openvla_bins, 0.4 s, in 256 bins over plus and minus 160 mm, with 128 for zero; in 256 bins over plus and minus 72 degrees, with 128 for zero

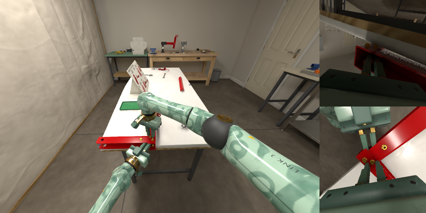R -48 150 576, 3 83 56, -90 -22 38, 18. L -56 190 583, 49 -50 71, -87 -25 43, 10. Base. Head 0 35. Camera 532, 0 -82 -57

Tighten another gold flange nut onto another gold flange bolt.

126 128 128 128 103 111 41 128 128 128 128 128 128 0 128 128 128 128 128
